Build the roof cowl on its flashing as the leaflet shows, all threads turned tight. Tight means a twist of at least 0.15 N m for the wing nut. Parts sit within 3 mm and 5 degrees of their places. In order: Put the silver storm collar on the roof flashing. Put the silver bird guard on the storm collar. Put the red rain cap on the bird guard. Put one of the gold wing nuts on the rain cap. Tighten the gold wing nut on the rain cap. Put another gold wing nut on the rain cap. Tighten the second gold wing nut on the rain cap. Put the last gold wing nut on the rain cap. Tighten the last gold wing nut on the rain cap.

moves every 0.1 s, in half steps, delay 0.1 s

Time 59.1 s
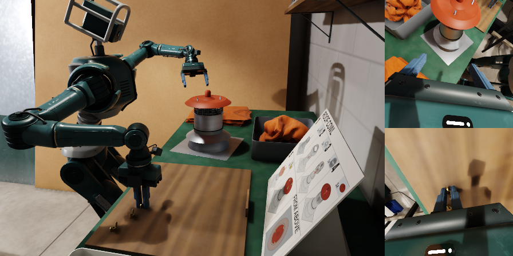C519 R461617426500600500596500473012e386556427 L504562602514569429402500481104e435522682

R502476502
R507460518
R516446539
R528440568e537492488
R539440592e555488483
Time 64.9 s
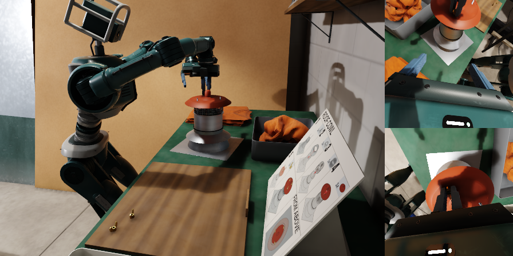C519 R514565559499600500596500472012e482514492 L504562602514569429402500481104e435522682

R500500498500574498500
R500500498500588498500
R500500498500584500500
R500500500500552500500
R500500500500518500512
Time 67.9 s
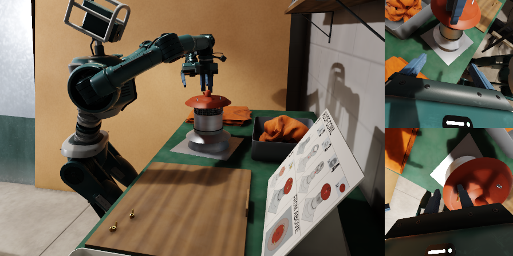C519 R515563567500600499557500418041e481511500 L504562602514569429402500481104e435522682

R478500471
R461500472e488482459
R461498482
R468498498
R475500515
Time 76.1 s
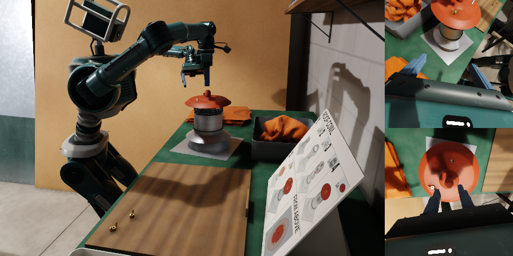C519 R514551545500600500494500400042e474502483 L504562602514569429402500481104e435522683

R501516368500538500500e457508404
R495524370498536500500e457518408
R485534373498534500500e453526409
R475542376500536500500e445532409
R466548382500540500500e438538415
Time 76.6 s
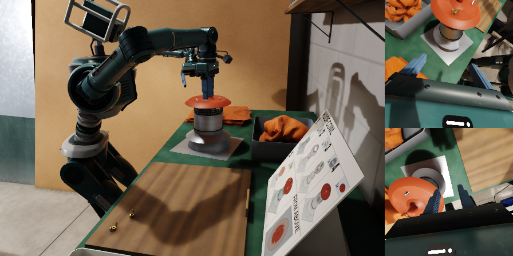C519 R512558506501600500455500411042e462506455 L505562602514569429402500481104e435522682

R462550386498544500500e434542422
R456552385498544502500e430550426
R454550387500542502500e424562430
R452550389500540500500e423580438
R448552389498540500500
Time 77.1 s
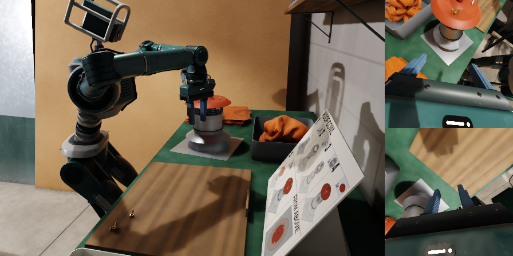C519 R501572474500600501423501436042e442519433 L504562602514569429402500481104e435522682

R444552393498540502500
R438552395498540502500
R431550398498540500500
R427548402498538500500e404582493
R423548406498536502500
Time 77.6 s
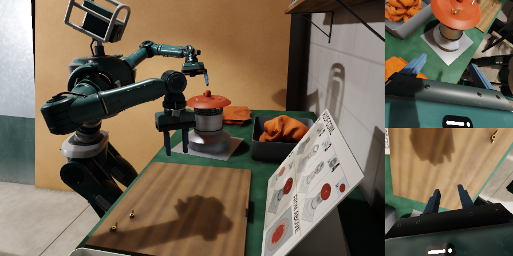C519 R484586445501600501405501470042e417545422 L504562602514569429402500481104e435522682

R417550407498536502500e401550513
R419546414498536500500e403526517
R422542420498534502500e413506519
R435536434498530502500e433502518
R453534451498524500500
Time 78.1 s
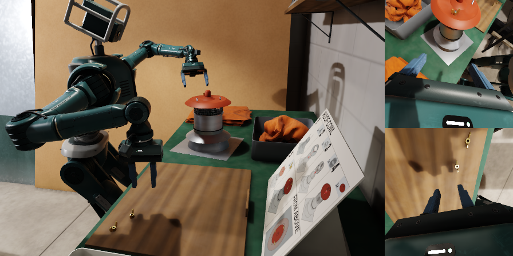C519 R464598423500600500400500501042e390557426 L504562602514569429402500481104e435522682

R468536466498514500500
R477538477
R489536489
R496528496
R500514500
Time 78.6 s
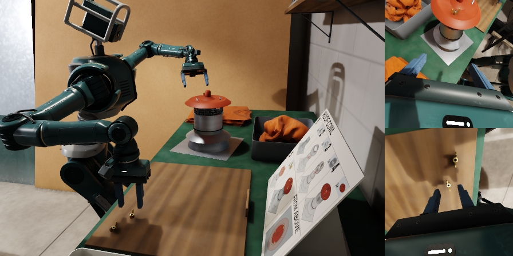C519 R456609415500600499401500513042e382558429 L504562602514569429402500481104e435522682

hold
hold
hold
R500502498500498500495
R500504498502496500500
R500506498502494500490
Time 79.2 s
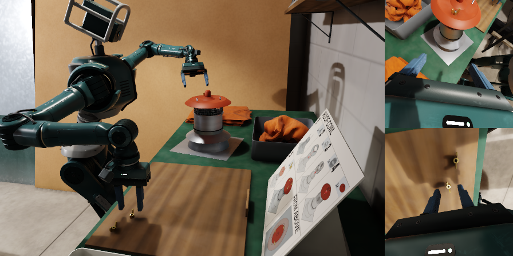C519 R456611415500600499401500512038e382558429 L504562602514569429402500481104e435522682

R502508496500494500500e502506500
R500508498500496500490
R500510500
R500510500
R500510500
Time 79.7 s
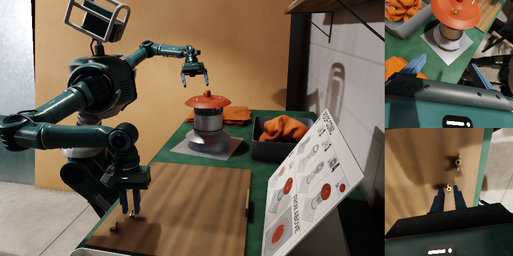C519 R456613414500600500400500508022e382559429 L504562602514569429402500481104e435522682

R500512500
R500512500
R500510500
R500510500
R500510500
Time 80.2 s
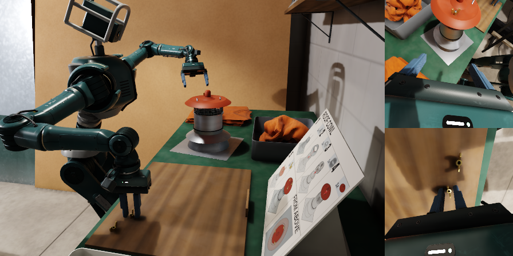C519 R456616414500600500400500508022e382558429 L504562602514569429402500481104e435522682

R500510500
R500500500
hold
hold
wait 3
R500500500500500500478
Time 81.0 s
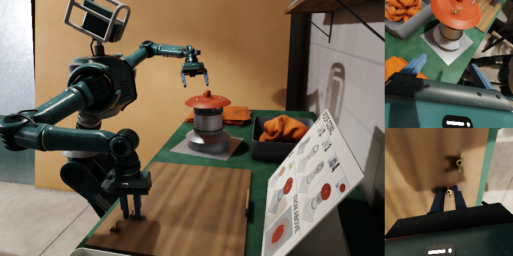C519 R456617414500600500400500508022e382558429 L504562602514569429402500481104e435522682

hold
hold
hold
hold
hold
R500488498
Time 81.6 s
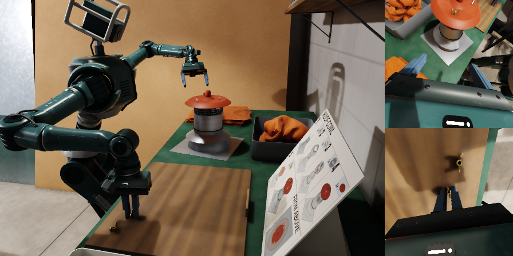C519 R456617414500600500400500508012e382558429 L504562602514569429402500481104e435522682

R502474502
R511460519500496500500
R522448541500490502500
R538442568500476502500e535492486
R553442589502462500500e555488481
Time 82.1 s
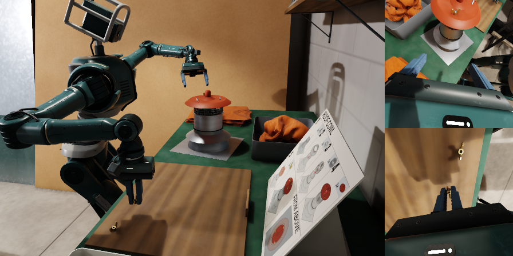C519 R459607421500600500400500502012e384557428 L504562602514569429402500481104e435522682

R561442601502458500500e567478478
R560444605502460500500e583474480
R560444607502460500500
R560444607502460500500
R560446607502460500500
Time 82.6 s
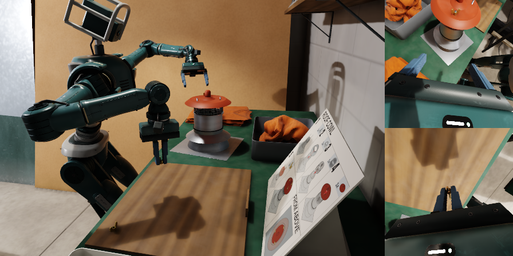C519 R475591449499600500407499464012e404550422 L504562602514569429402500481104e435521682

R562444607502460498500
R560444607502462498500
R562444607502462500500
R562444607500460500500
R560444607500460500500
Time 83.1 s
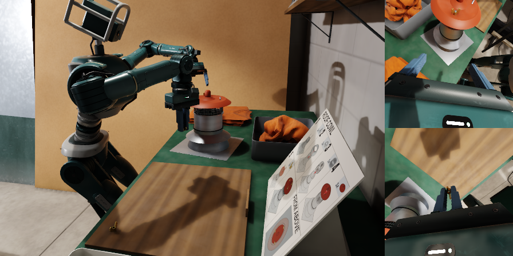C519 R492575479499600500427499432012e436534427 L504562602514569429402500481104e435521682

R560444607502460500500
R560448605502460498500e586448579
R562452607502460498500
R562456609500460498500
R562466611500458498500
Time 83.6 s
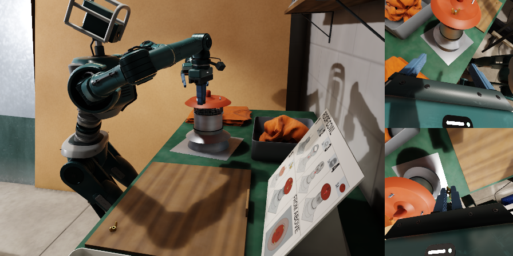C519 R509560509499600500459499409012e463520447 L504562602514569429402500481104e435522682

R560476607500460498500
R553484593500462498500
R546492577500466500500
R535500556502476498500
R524508537502488498500
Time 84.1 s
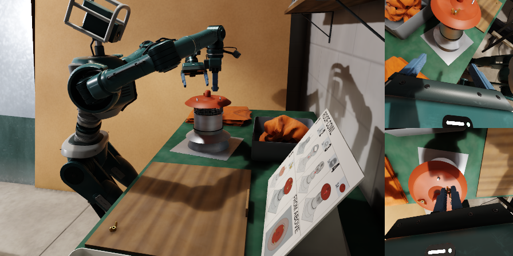C519 R523555535499600499493499400012e479515475 L505562602514569429402500481104e435522682

R515516519
R508520506
R502514500
hold
hold
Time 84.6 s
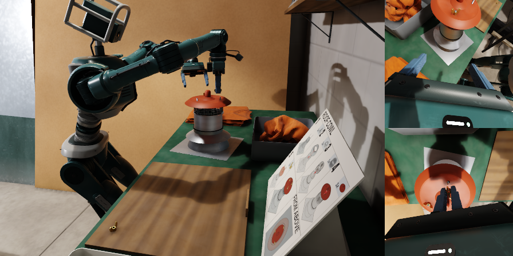C519 R525558539500600500497500400012e481517480 L505562602514569429402500481104e435522682

hold
R502502498
R504506498
R508508500
R508506500
R506506500
R506506500
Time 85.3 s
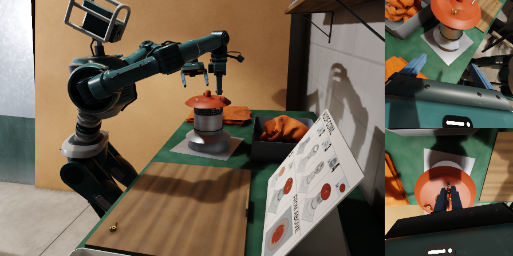C519 R527560539500600500496500400012e481518481 L505562602514569429402500481104e435522682

R504508500
R502508500
R500508498
R500506498
R500504500
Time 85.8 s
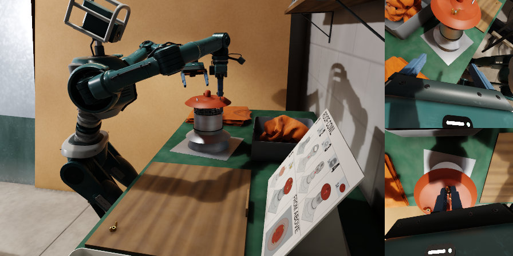C519 R528561539500600500496500400012e482519481 L504562602514569429402500481104e435522682

R500504502
R500504500
R500504500
R500504500
R500506500
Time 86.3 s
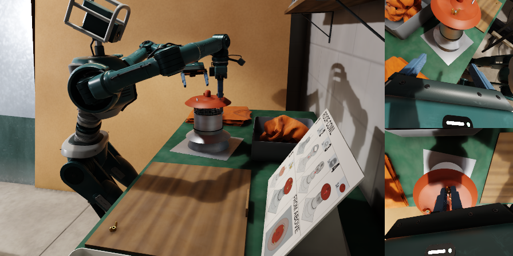C519 R528563539500600500496500400012e482520481 L504562602514569429402500481104e435522682

R500510500
R500510498
R500508498
R498508498
R500500500
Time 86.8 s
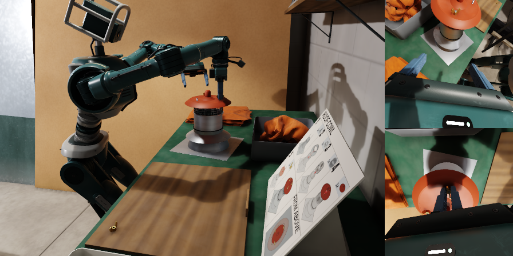C519 R528565539500600500496500400012e482521480 L505562602514569429402500481104e435522682

hold
hold
hold
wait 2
R498500498498538500500
R498500498498578500500
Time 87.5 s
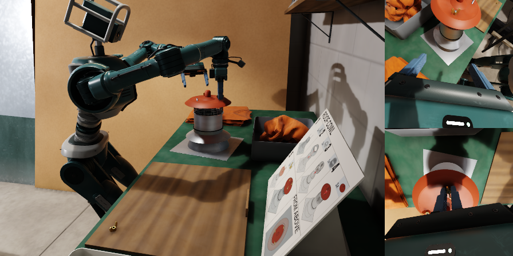C519 R528565539500600500492500400012e482521481 L504562602514569429402500481104e435522682

R498500498500590500500
R500500498500584500500
R500500498500552500500
R500500498500520500512
hold
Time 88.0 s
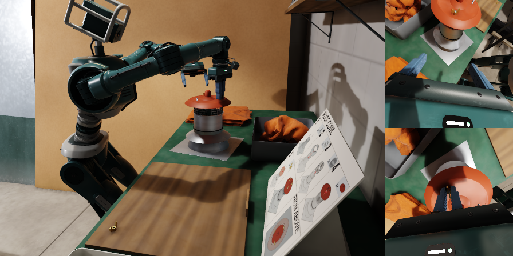C519 R528565539500600500433500425012e482519481 L504562602514569429402500481104e435522682

R500500500
hold
R500498502500498500519
R500492500
R500486502
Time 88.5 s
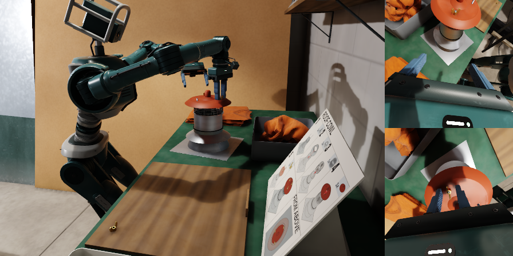C519 R528565539500600500433500426032e482519481 L504562602514569429402500481104e435522682

R501490510
R503496516
hold
R500500504
hold
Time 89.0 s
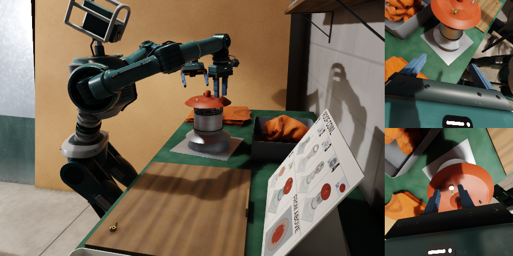C519 R528562541499600500433500425043e482518483 L504562602514569429402500481104e435522682

R500500500
R500500502
R497500518498502498500
R494500534
R504500536
R517500527
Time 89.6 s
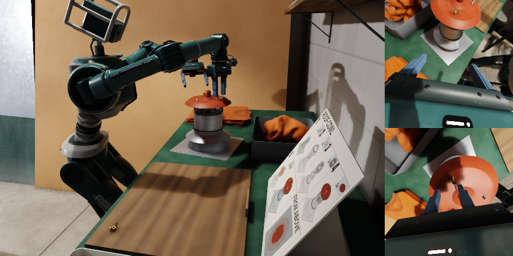C519 R527562546500600499433500426043e482518486 L504562602514569429402500481104e435522682

R525502515
R530502504
R535502486
R536500468
R526500465
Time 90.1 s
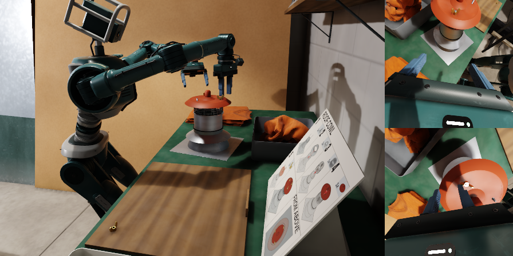C519 R534563548500600499433499426043e484519494 L504562602514569429402500481104e435522682

R508502468
R491500474
R481500475
R475500483
R472500495
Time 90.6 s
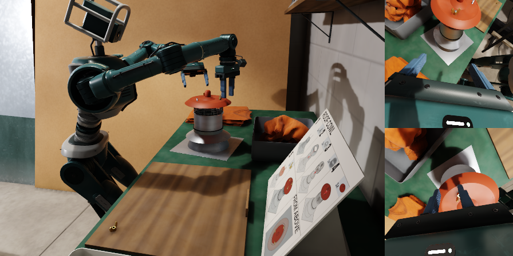C519 R535563539501600499433500426042e483519487 L505562602514569429402500481104e435522682

R467498516
R462500532
R472500535
R490498532
R508500528
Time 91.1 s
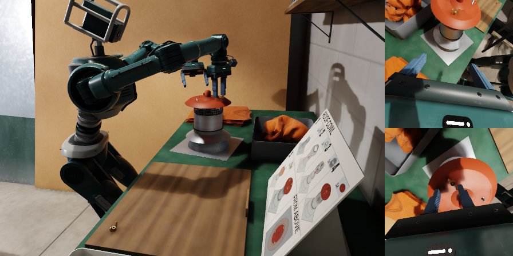C519 R527563544501600499433500426043e482518485 L504562602514569429402500481104e435522682

R519500525
R525500515
R528502503
R535502484
R538502468
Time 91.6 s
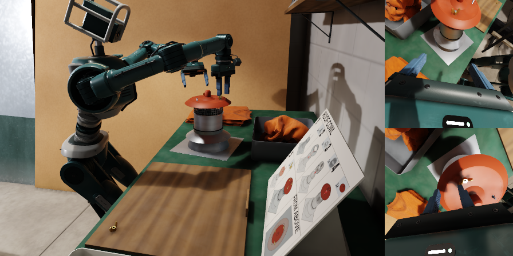C519 R533563548500600499433500426043e484519493 L504562602514569429402500481104e435522682

R526500465
R510500468
R494500472
R481500475
R475500483
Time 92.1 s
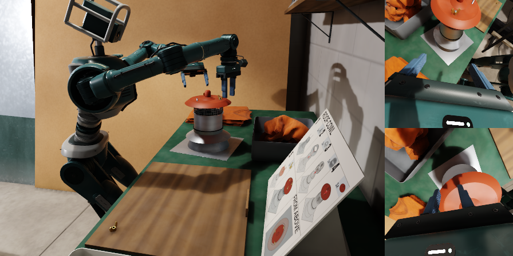C519 R537563541500600500433500426042e484520489 L504562602514569429402500481104e435522682

R470500494
R465500516
R462500532e496488502
R474500537
R490498532
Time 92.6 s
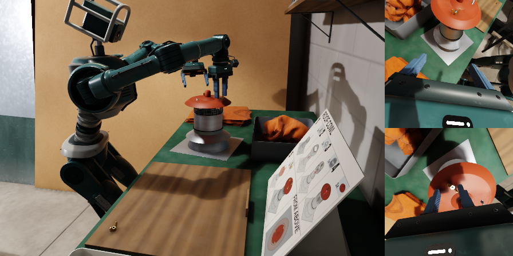C519 R528563542501600499433500426043e482518484 L505562602514569429402500481104e435522682

R509500526
R519500525
R525500517
R530502506
R535502484
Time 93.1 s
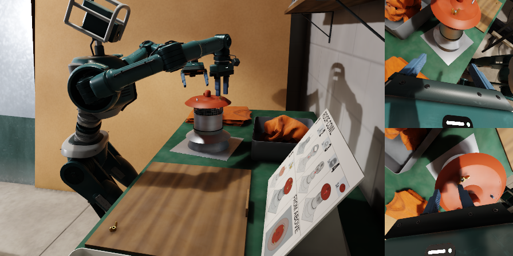C519 R531563549500600499433499426043e483518492 L504562602514569429402500481104e435522682

R538500468
R526500465
R508502470
R491500474
R481500473
